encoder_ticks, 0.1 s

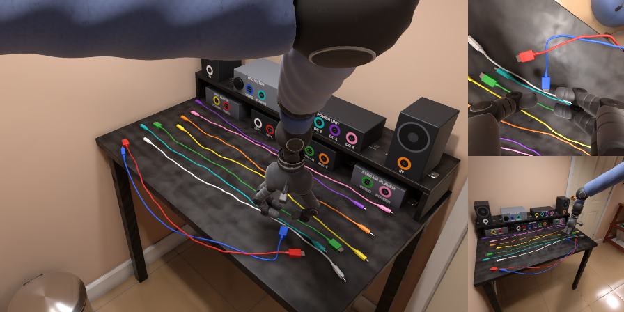R joints 70 109 -110 102 -45 -4 18, 278 -872 60, 9 -4 -100, 45 89 0, 27, tips 0 -25 159, 15 24 160, -15 24 160. Torso joints 828. Base. Camera -411 -650 775, 80 -10 -60, -12 -99 1
2846,3289,797,3214,1531,2006,2255,27,0,-25,159,15,24,160,-15,24,160,828,0,0,2048

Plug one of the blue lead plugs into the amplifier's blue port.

2858,3286,785,3210,1536,2003,2219,27,0,-26,158,15,23,160,-15,24,160,831,0,0,2048
